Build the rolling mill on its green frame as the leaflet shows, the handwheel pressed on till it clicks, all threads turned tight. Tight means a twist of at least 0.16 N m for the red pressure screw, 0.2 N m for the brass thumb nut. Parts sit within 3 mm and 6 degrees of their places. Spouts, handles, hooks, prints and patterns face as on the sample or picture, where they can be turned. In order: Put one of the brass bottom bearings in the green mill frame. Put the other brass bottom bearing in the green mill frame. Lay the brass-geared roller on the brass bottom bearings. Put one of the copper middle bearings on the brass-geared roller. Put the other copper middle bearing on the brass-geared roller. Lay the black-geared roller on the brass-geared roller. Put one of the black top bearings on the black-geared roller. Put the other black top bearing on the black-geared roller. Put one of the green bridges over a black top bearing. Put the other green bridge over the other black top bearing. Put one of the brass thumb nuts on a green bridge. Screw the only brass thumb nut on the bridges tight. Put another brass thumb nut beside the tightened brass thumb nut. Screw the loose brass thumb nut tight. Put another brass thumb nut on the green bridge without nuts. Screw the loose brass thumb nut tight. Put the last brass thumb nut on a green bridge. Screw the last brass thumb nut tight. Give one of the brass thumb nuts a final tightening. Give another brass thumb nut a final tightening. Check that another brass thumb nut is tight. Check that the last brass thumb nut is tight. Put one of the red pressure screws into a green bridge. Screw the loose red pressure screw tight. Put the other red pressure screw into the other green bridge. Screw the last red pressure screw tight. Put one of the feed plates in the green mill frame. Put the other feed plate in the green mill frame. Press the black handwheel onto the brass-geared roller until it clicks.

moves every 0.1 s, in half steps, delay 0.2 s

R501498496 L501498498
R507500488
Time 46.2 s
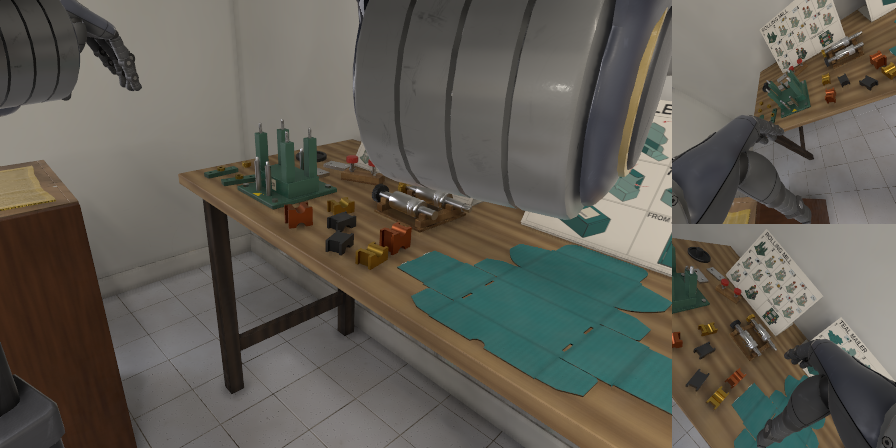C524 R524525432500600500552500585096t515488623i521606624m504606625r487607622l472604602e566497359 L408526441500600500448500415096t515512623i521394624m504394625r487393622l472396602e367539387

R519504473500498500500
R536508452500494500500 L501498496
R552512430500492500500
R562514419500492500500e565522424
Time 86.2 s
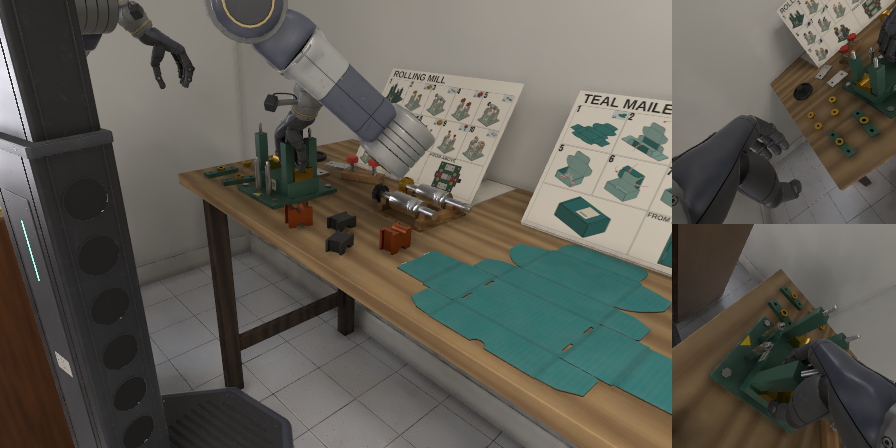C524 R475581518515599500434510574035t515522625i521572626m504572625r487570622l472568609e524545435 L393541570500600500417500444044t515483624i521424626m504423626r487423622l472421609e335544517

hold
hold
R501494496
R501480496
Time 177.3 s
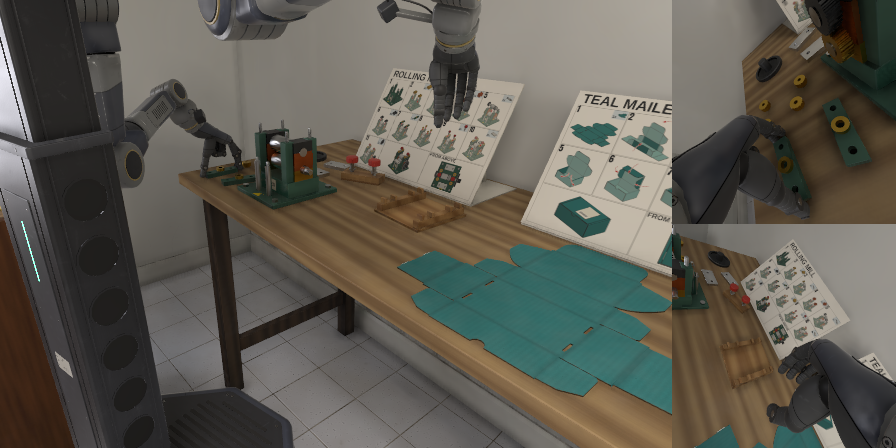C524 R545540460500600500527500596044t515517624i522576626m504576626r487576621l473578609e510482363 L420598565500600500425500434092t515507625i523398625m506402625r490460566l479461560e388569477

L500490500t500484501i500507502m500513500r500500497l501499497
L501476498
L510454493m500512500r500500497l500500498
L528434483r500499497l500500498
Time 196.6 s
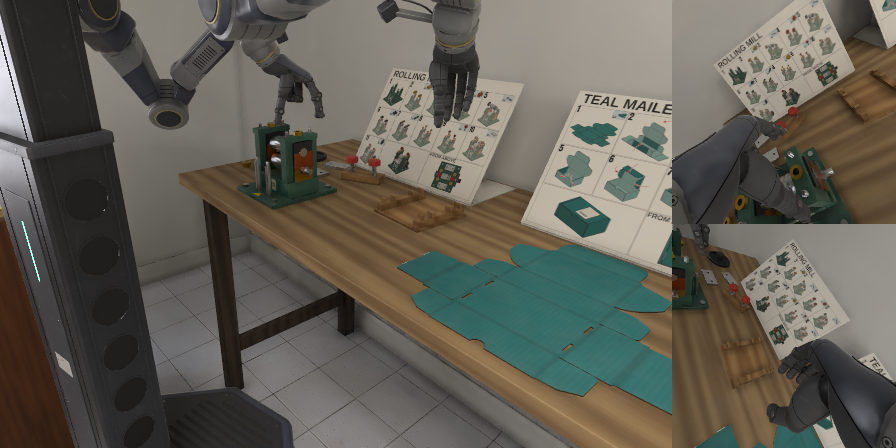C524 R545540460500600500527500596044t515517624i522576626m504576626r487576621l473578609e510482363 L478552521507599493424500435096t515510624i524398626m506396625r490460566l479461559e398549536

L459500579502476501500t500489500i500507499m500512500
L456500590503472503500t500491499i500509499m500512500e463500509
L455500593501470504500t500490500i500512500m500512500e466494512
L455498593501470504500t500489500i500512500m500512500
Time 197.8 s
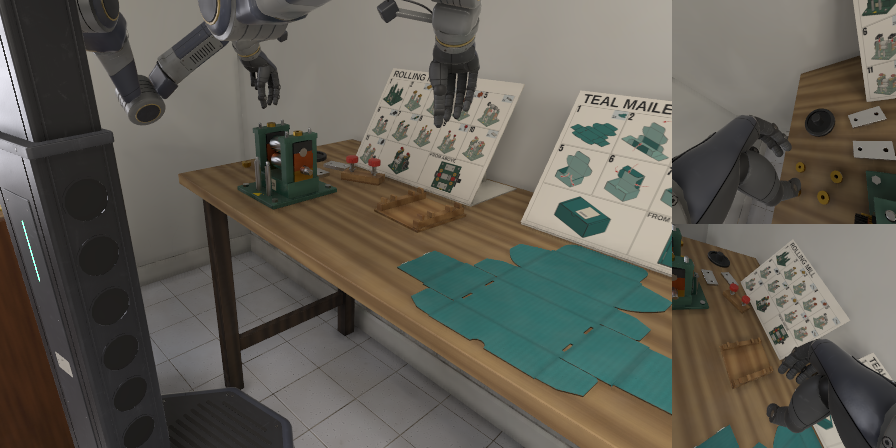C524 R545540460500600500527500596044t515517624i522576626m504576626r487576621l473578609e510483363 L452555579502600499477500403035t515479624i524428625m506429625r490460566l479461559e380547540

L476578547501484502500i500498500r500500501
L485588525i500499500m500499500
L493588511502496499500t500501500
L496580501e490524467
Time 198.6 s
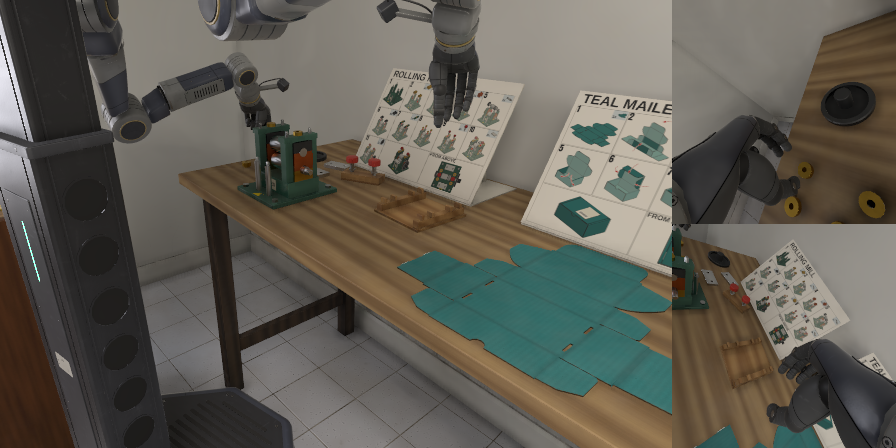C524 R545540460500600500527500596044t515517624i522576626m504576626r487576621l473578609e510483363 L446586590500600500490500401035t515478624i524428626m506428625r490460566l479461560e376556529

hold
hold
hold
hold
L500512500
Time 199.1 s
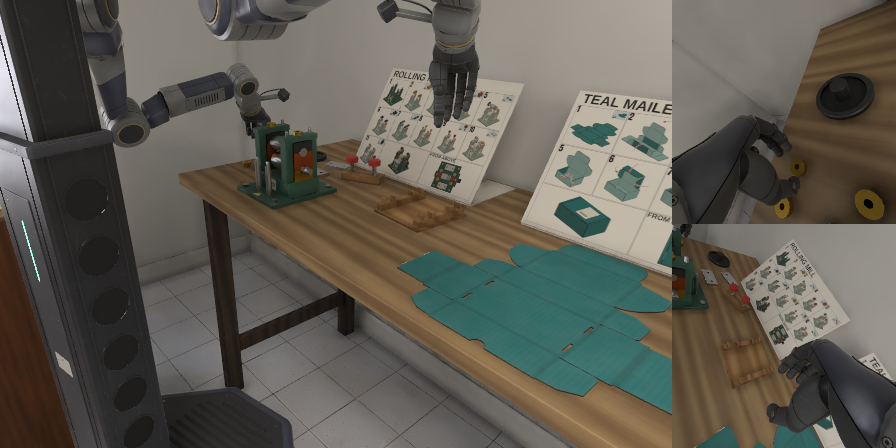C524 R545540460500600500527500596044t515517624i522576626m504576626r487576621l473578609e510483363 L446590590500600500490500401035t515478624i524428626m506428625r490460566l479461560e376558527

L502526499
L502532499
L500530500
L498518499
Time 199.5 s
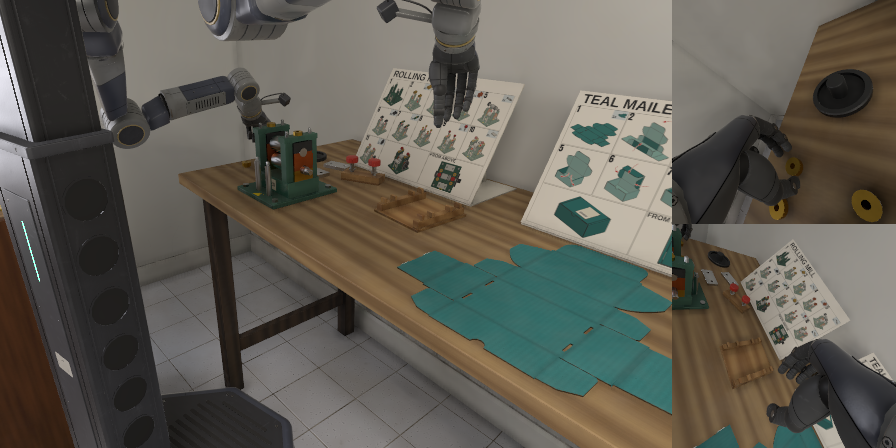C524 R545540460500600500527500596044t515517624i522576626m504576626r487576621l473578609e510483363 L447595590500600500490500401035t515478624i524428626m506428625r490460566l479461560e376559525

L498506499
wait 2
Lt500495500i500505500m500504500
Lm500505500
Lt500495500i500506500m500505500
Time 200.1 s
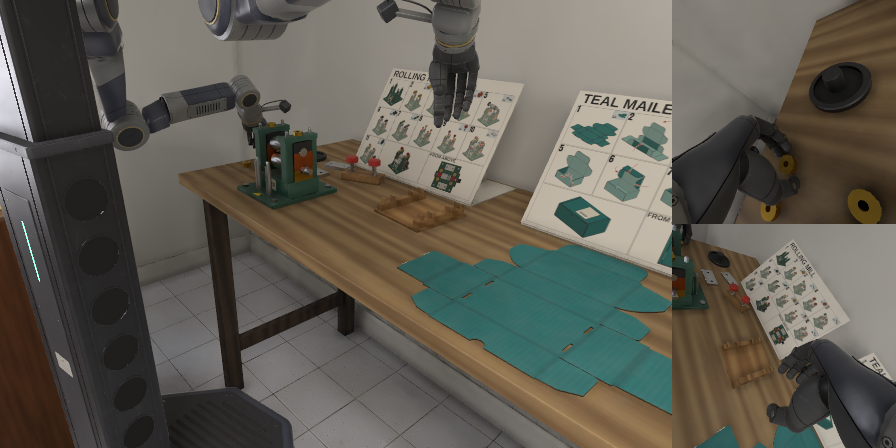C524 R545540460500600500527500596044t515517624i522576626m504576626r487576621l473578609e510483363 L447598590500600500490500401034t515478624i524428626m506428625r490460566l479461560e376559524

Lt500495500i500506500m500505500
Lt500496500i500506500m500505500
Lt500495500i500506500m500505500
Lt500497499i500502499m500501499
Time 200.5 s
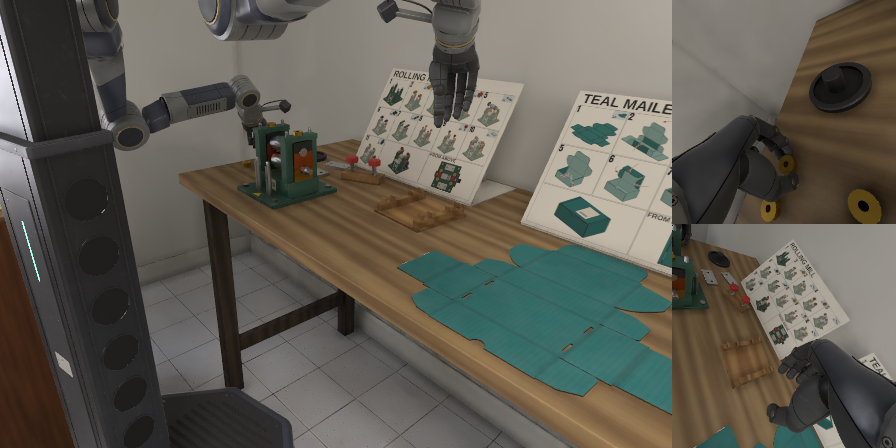C524 R545540460500600500527500596044t515517624i522576626m504576626r487576621l473578609e510483363 L447598590500600500490500401021t515472625i524436626m506435625r490460566l479461560e376559524

Lt501489497i499504498m500503498r500500498l500499498
Lt501483495i499506498m500506497r500500497l501500497
Lt501482495i498508498m500508497r500500497l501500497
L498496499t501483495i498509497m500509497r500500497l501500497
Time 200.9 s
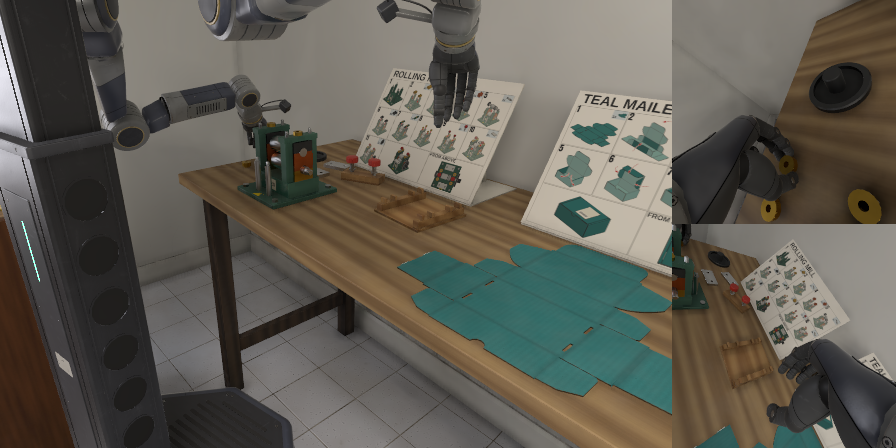C524 R545540460500600500527500596044t515517624i522576626m504576626r487576621l473578609e510483363 L447598590500600500490500401019t515471624i524438625m506436625r490460565l479461559e376559524

L499480496i498510497r500500497
L501462489500498500500r500500497l500500498e500490515
L510442472500494500500i499509497r500500497l500500498
L520426454500490500500
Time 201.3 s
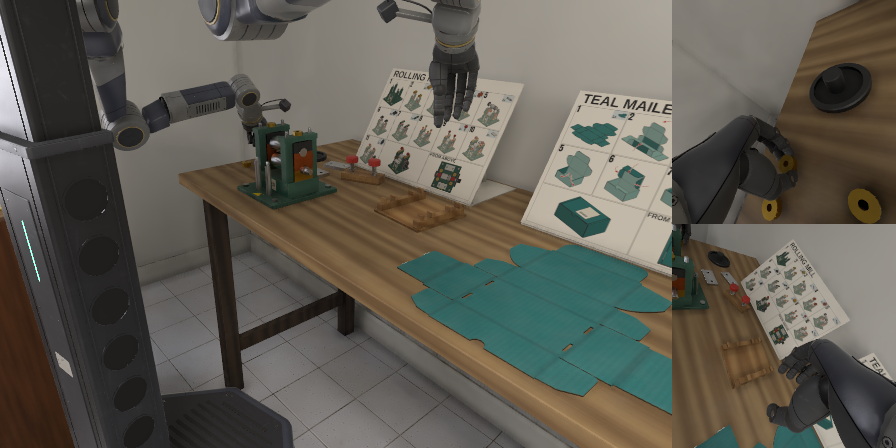C524 R545540460500600500527500596044t515517624i522576626m504576626r487576621l473578609e510482363 L447595590500600500490500400018t515470624i524438625m507436625r490460561l479461555e376558525

L527420442500488500500r500499497l500499498
L525420438500486500500
L527422436500486500500e543478533
L525426438498486501500r499499499l500499499
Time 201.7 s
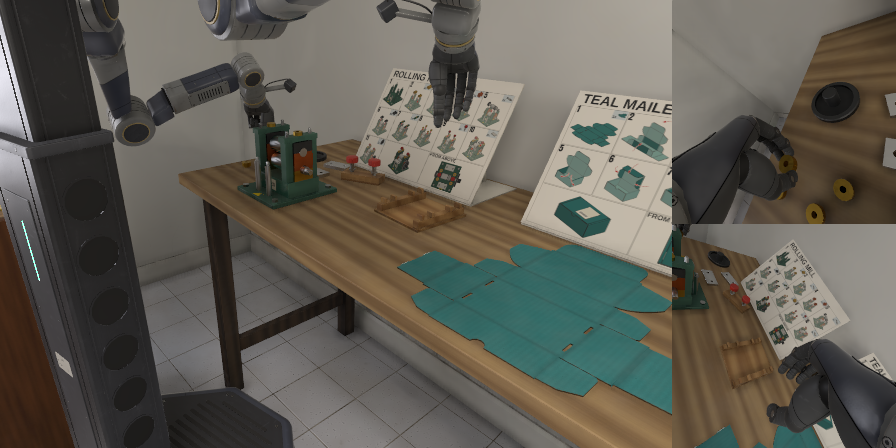C524 R545540460500600500527500596044t515517624i522576626m504576626r487576621l473578609e510482363 L451579580500600500498500400017t515470624i524438625m507436625r490459558l479460553e382556529

L519446457498490501500
L509468474500494500500
L506478484500496500500r500499499l500499499
L504480484
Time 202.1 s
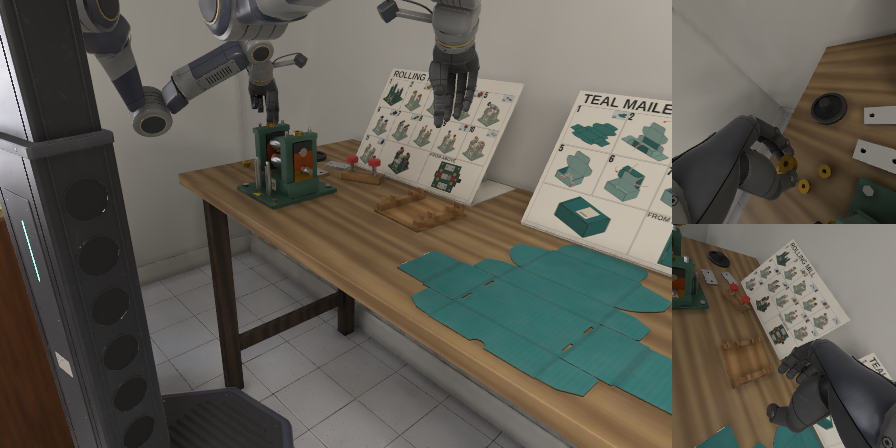C524 R545540460500600500527500596044t515517624i522576626m504576626r487576621l473578609e510482363 L456566569501600500507500400017t515470624i524438625m507436625r490458557l478459552e390552534

L506478484498498501500e508476527
L510478485500498500500e500454548
L520472484501500498500e489408583
L507476481499496498500e480360602
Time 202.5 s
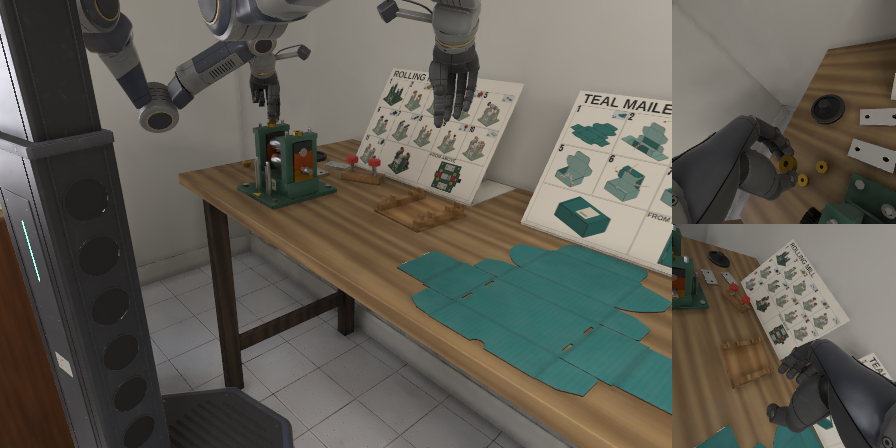C524 R545540460500600500527500596044t515517624i522576626m504576626r487576621l473578609e510482363 L458561565500600500509500400017t515470624i524438625m507436625r490458556l478458551e392547540

L499466469499490502500e502352585
L510446449497486503500e540344559
L526452434498484501500e566360533
L530476431500484500500e571394508
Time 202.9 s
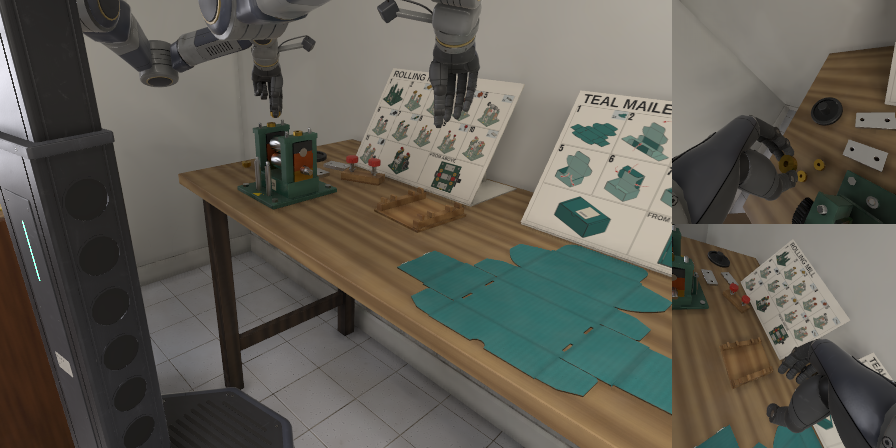C524 R545540460500600500527500596044t515517624i522576626m504576626r487576621l473578609e510482363 L460555559500600501513501401017t515470624i524438625m507436625r490458556l478458551e394516558

L521506450498490501500e551436497
L506528479498496499500e518468499
L497526497e506490498
L496510499
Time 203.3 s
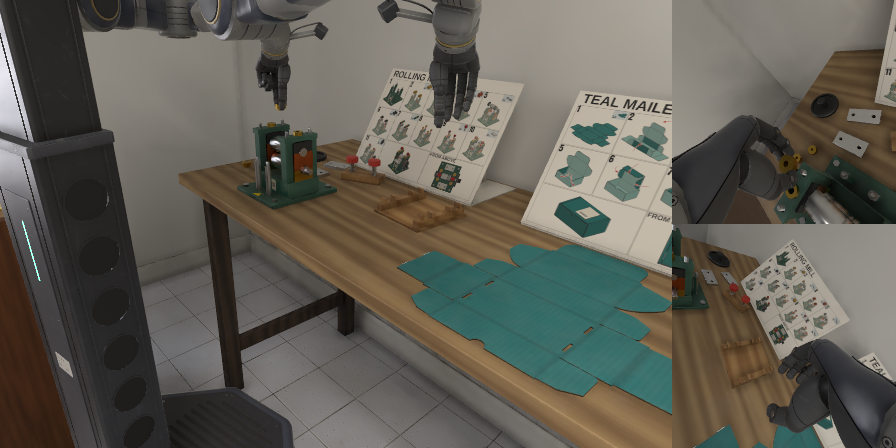C524 R545540460500600500527500596044t515517624i522576626m504576626r487576621l473578609e510482363 L466552547500600501523501403017t515470624i524438625m507436625r490458556l478458551e404500559

hold
hold
hold
hold
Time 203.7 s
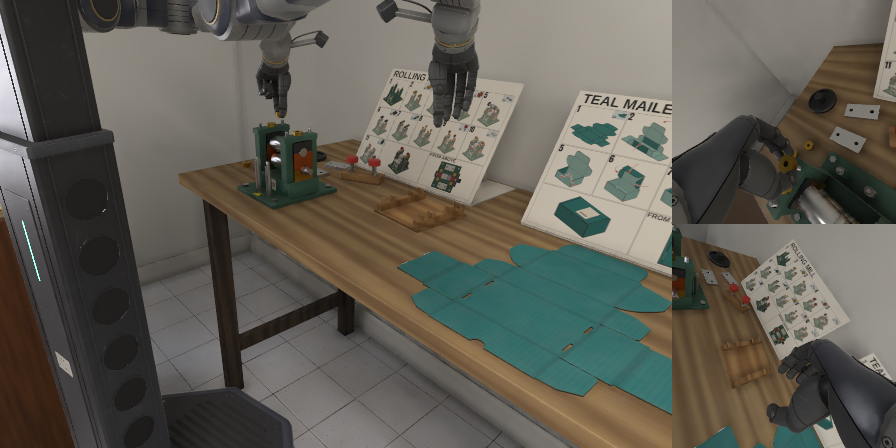C524 R545540460500600500527500596044t515517624i522576626m504576626r487576621l473578609e510482363 L465555547500600500523500403017t515470624i524438625m507436625r490458556l478458551e404500559

L498500501e504492499
L500502500e508488498
L500506500t502483494r500499500e508486498
L498512499e504490499
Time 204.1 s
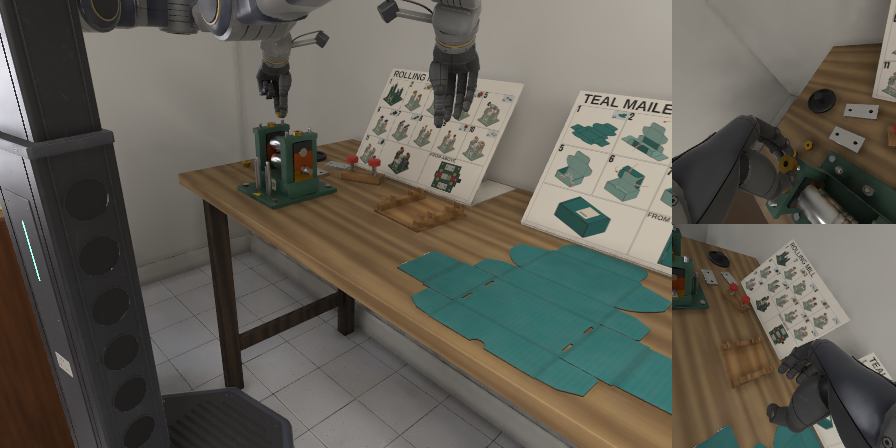C524 R545540460500600500527500596044t515517624i522576626m504576626r487576621l473578609e510483363 L466555547500600500523500403017t515470624i524438625m507436625r490458556l478458551e405498558

L496514499e502490499
L496514501e504488499
hold
L498502499
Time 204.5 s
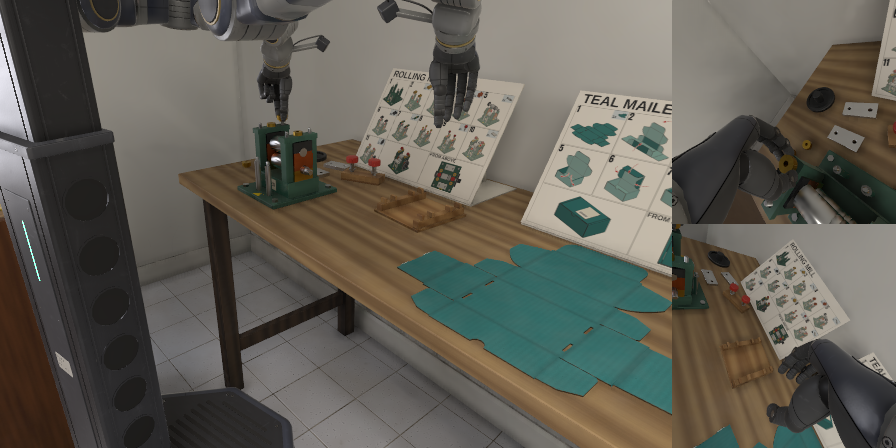C524 R545540460500600500527500596044t515517624i522576626m504576626r487576621l473578609e510483363 L466558547500600500523500403017t516470624i524438625m507436625r490457556l478458551e405496558

hold
hold
L498502499500504500500e500492500
L498502499500510500500t502484495i498507498e496484501
L498502499500520500500e488468503
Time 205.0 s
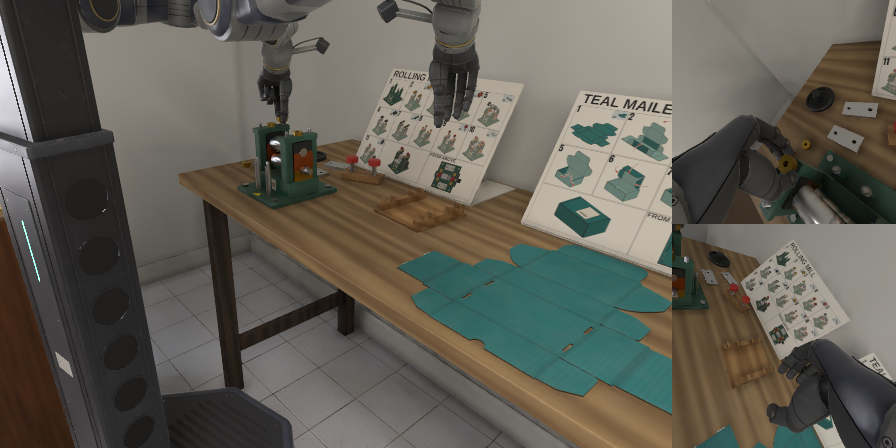C524 R545540460500600500527500596044t515517624i522576626m504576626r487576621l473578609e510482363 L466558547500600500522500403017t516470624i524438625m507437625r490457556l478458551e405495558

L498502499500536500500t501485496m499507497
L498502499500564500500
L498502501498590501500i499508498
L496502501498602501500m500506498
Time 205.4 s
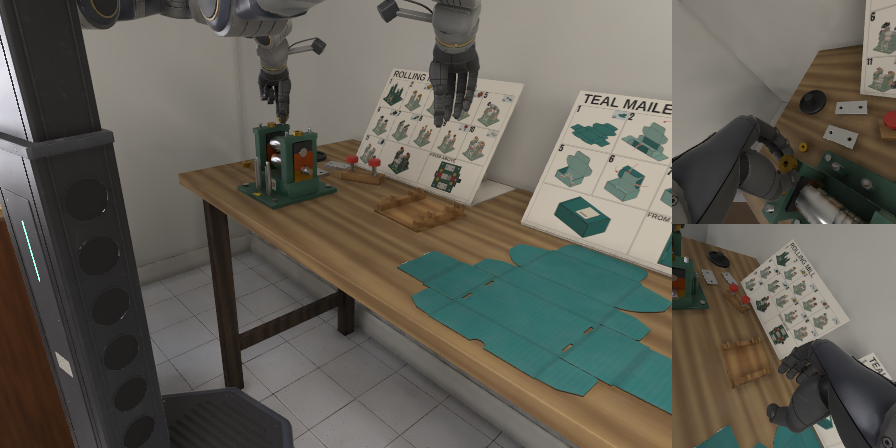C524 R545540460500600500527500596044t515517624i522576626m504576626r487576621l473578609e510482363 L466558547500600501501501400018t516470624i523438625m506437625r490457556l478458551e399489560

L496502499499604498500e387484500
L498502499499602498500
L498502499500598500500e417476487
L498502499500582500500
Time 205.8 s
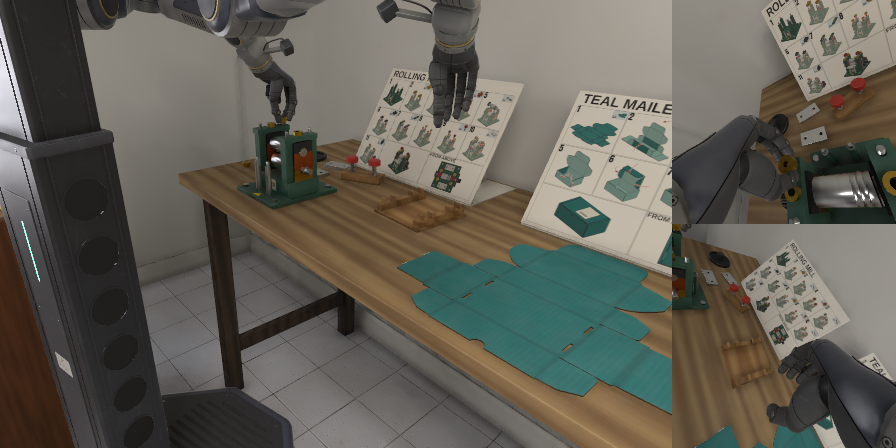C524 R545540460500600500527500596044t515517624i522576626m504576626r487576621l473578609e510483363 L466558547500600500432500426017t517470624i524438626m506437625r490457556l478458551e376485561

L498502499499566498500t499485496i499507498
L498502501499560498500
L498502501499558498500
L498502501500556500500t494487496i499508497e490518501
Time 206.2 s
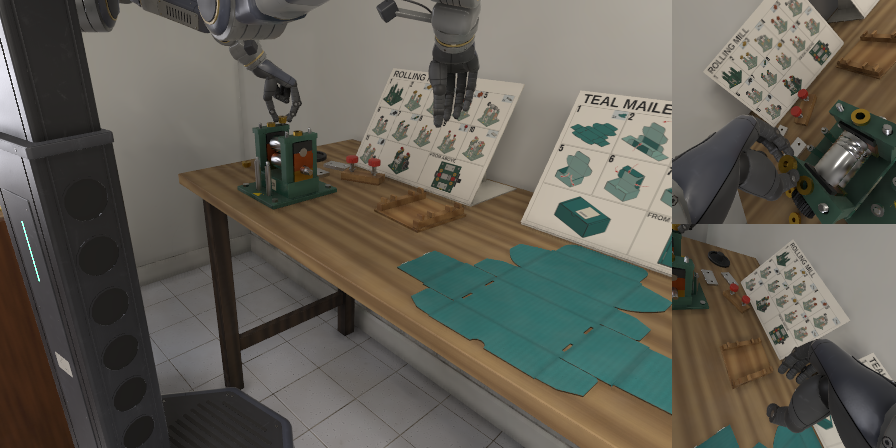C524 R545540460500600500527500596044t515517624i522576626m504576626r487576621l473578609e510482363 L466558547499600500403499475017t519469624i524438626m505437625r490457556l478458551e368480558

L500502500502556499500e491540505
L500502500501558498500
L499500502499564498500e506574507
L499500502500580500500t499485496i499506499
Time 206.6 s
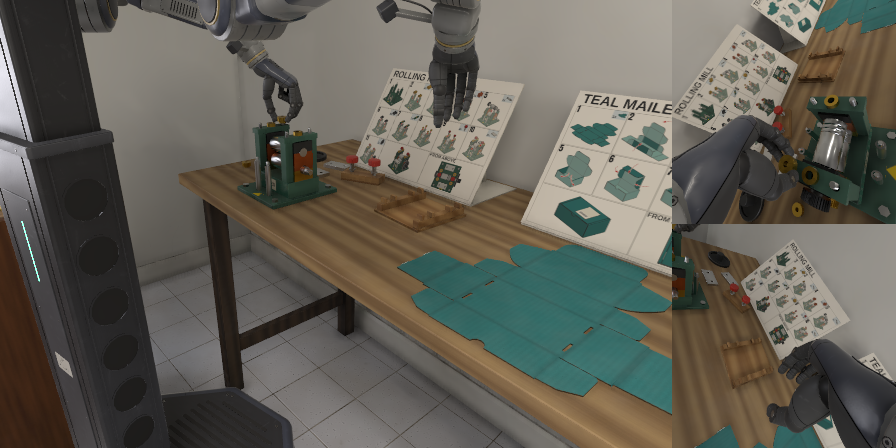C524 R545540460500600500527500596044t515517624i522576626m504576626r487576621l473578609e510482363 L466558547500600501401500517017t516471624i524439625m506438625r490457556l478458551e366488559

L501502502500592500500e555556511
L501500502500600500500
L500500500500604500500e594520508
L500502500500606500500
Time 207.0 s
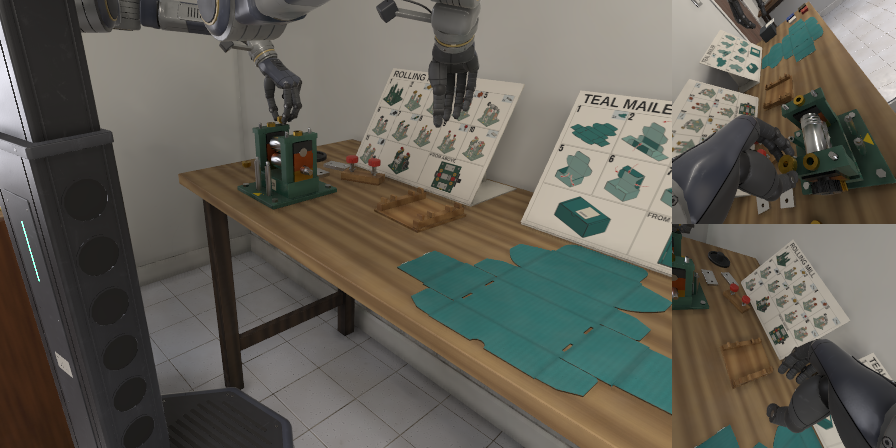C524 R545540460500600500527500596044t515517624i522576626m504576626r487576621l473578609e510482363 L466558547500600500423500564017t516471624i524439626m506437625r490457556l478458551e372498560

L502500499500606500500e613494496
L502500499500604500500
L501500498501600502500
L501500498501584502500e582488480
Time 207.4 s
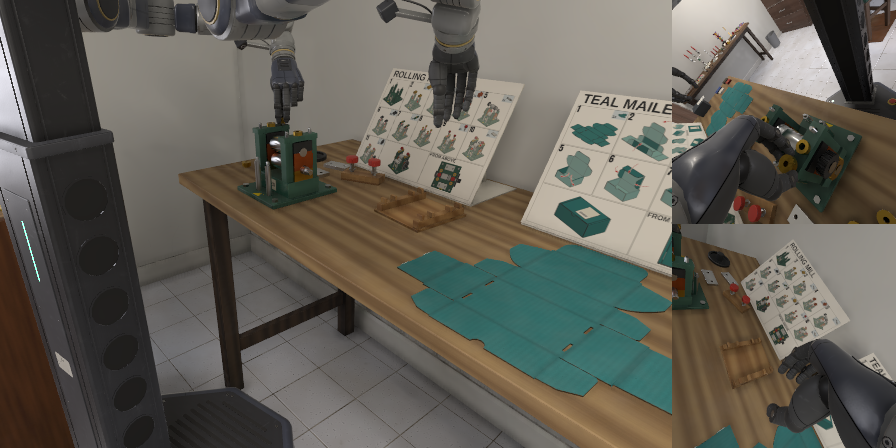C524 R545540460500600500527500596044t515517624i522576626m504576626r487576621l473578609e510482363 L466558548501600500500500600017t516470624i524438626m506437625r490457556l478458551e398500560

L499500498500562500500t497486496i498508497m500505498
L499500498500534500500
hold
hold
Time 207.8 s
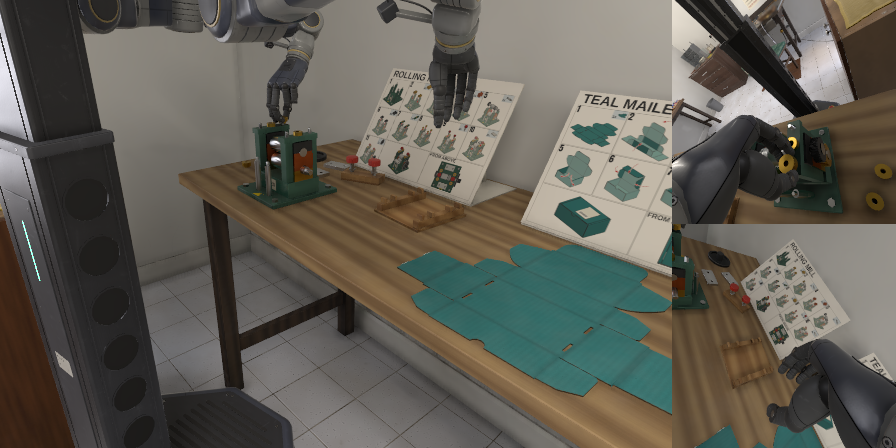C524 R545540460500600500527500596044t515517624i522576626m504576626r487576621l473578609e510483363 L466558548500600500552500585017t516470624i524438626m506437625r490457556l478458551e410498557

hold
hold
Le501518498
Le503530497
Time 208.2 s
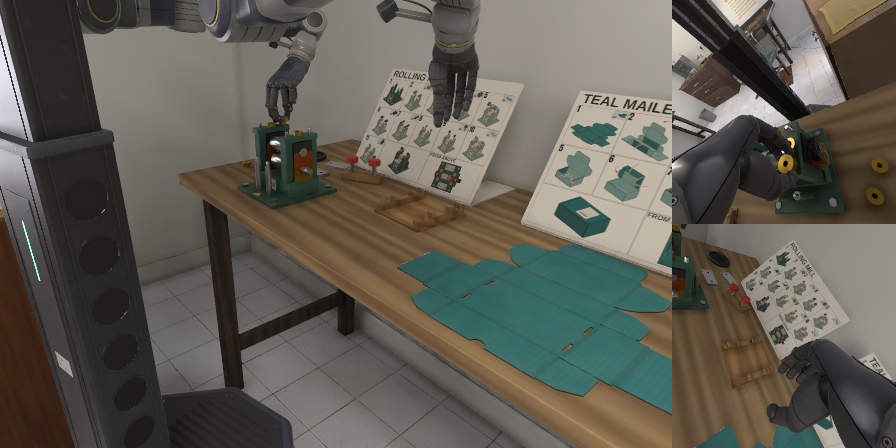C524 R545540460500600500527500596044t515517624i522576626m504576626r487576621l473578609e510483363 L466558548500600500554500584017t515470624i524438626m506437625r490457556l478458551e410498557

L499498496500498500500t499492498i499505499m500503499
L499492496500494500500t500499500i500501500m500501500
L499486496500488500500t500501500i500499500m500499500
L497484497500476500500t500502500i500497500m500497500
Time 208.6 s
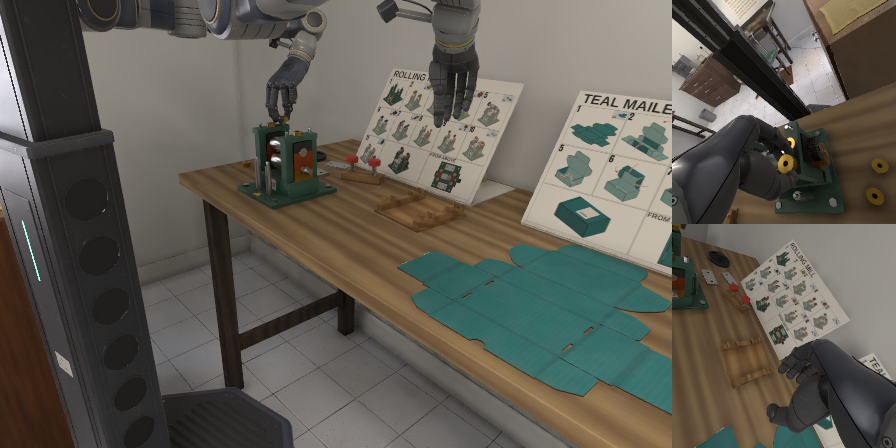C524 R545540460500600500527500596044t515517624i522576626m504576626r487576621l473578609e510482363 L466558548500600500553500585018t515470624i524438626m506436625r490457556l478458551e409502557

L498488499500452500500t500503500i500496500m500496500
L496494499500422500500t500504500i500494500m500495500r500501502l500501501
L494498502499402498500r500503503l500502504e411524516
L496500501499394498500r500502506l501503504
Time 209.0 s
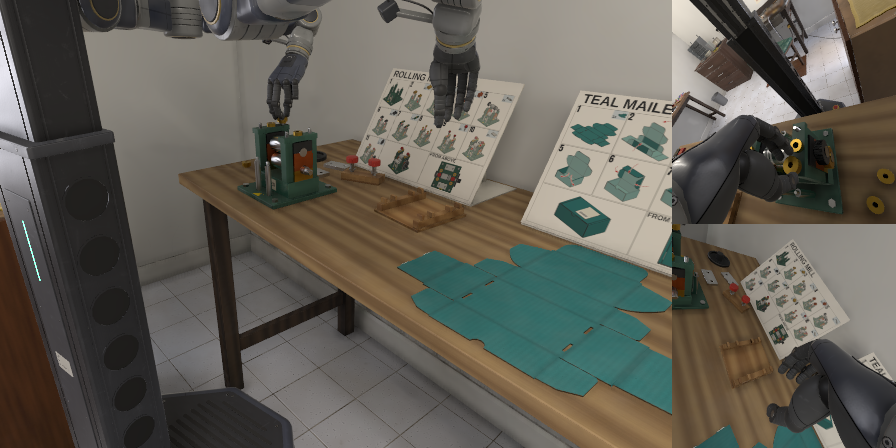C524 R545540460500600500527500596044t515517624i522576626m504576626r487576621l473578609e510482363 L466556547500600500527500596025t515474625i524434626m506433625r490457556l478458551e401504559

L496500499500394500500r500501505l501501505e394518502
L498498499500394500500r500501504
L498498499501396498500m501500500r500501503l500500503e403500491
L498500499501400498500r500500502
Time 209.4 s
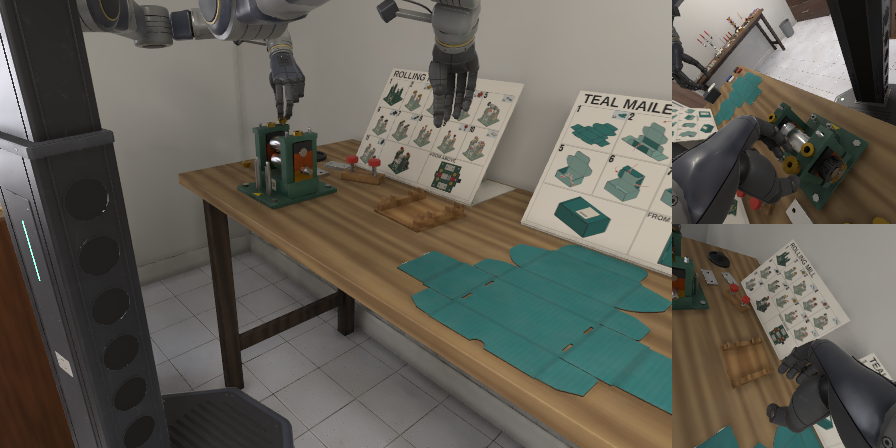C524 R545540460500600500527500596044t515517624i522576626m504576626r487576621l473578609e510482363 L465556548499600500450499587031t515476625i524430626m506430625r490460562l478461556e378508560

L498500499499406498500r500500502l500500502e435472490
L499498498498416499500
L499498498499426498500r500500501l501500501
L498500499500430500500e495440504
